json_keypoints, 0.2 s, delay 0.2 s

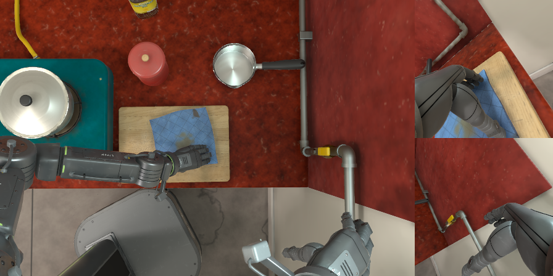R 513 55 1197, 0 0 -100, 100 0 0, 81, tips 13 -10 103, 18 89 104, 3 90 105, -11 90 102, -24 88 86. L 382 226 667, 2 0 -100, -97 25 -2, 81, tips 12 11 103, 17 -89 104, 3 -89 105, -11 -90 102, -23 -87 86. Camera 424 236 1700, 3 3 -100, 88 -47 1
{"right": {"points": [513.7, 54.8, 1317.0, 463.1, 54.6, 1197.1, 563.7, 54.6, 1196.9], "thumb": [12.5, -10.3, 103.3], "index": [17.8, 89.0, 104.3], "middle": [3.3, 89.6, 105.3], "ring": [-10.6, 89.9, 102.2], "little": [-23.7, 87.8, 85.8]}, "left": {"points": [378.9, 225.9, 786.7, 333.0, 238.4, 665.6, 430.5, 213.6, 667.8], "thumb": [12.0, 11.5, 102.7], "index": [17.3, -89.0, 104.0], "middle": [3.1, -89.4, 104.9], "ring": [-10.7, -89.6, 102.5], "little": [-23.3, -86.7, 86.4]}}

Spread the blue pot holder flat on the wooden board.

{"right": {"points": [513.9, 54.9, 1316.9, 463.4, 54.8, 1197.0, 564.0, 54.9, 1196.8]}, "left": {"points": [377.9, 210.7, 785.7, 333.9, 226.6, 664.3, 428.7, 193.0, 667.2], "thumb": [13.4, 10.1, 102.9], "index": [17.2, -88.3, 104.1], "middle": [4.1, -90.4, 105.9], "ring": [-10.6, -89.8, 102.4], "little": [-23.6, -87.9, 85.8]}}
